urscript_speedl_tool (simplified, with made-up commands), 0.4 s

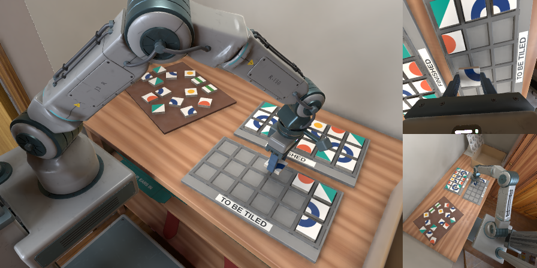R 209 561 502, -6 100 5, -69 -1 -72, 47. Base. Camera 1456, 0 67 74, 100 0 0

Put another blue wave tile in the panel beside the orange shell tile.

speedl(in_tool([0.171, 0.059, 0.012, -0.02, 0.00, -0.24]), a=5)
rq_move(169)
set_base([0.000, 0.000, 0.000])
